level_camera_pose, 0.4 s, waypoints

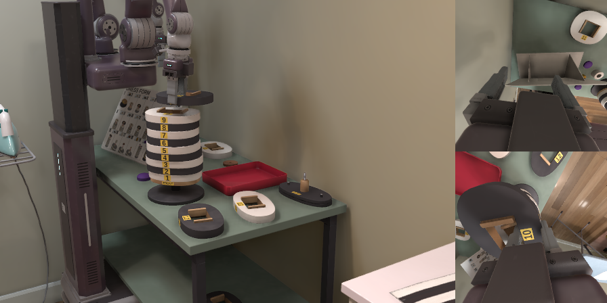R -158 305 1606, -8 100 4, -45 0 -89, 40. L -312 286 2333, -1 100 0, 51 1 -86, 94. Base. Camera 1366, 0 28 96, 100 1 0
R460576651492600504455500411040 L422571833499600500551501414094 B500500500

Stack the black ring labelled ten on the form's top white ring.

R452576657490600502471499404030 L422571833500600500551500414094
